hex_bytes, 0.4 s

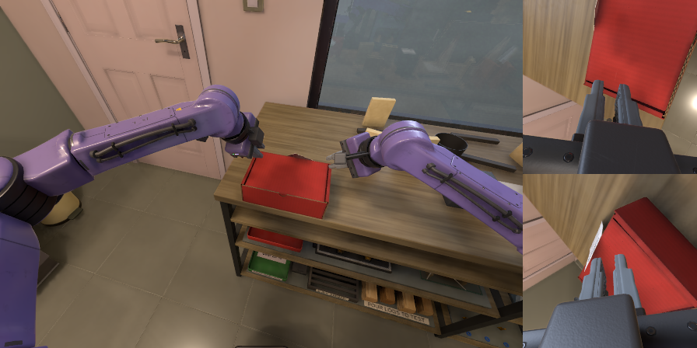R 202 415 451, -33 73 60, 35 68 -64, 13. L -10 383 460, 35 82 45, -19 53 -82, 16. Base. Head 0 46. Camera 1339, 0 72 69, 100 0 0

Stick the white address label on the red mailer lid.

800800800800800800DC9AA36C3AF67F6752841D56800800800800800
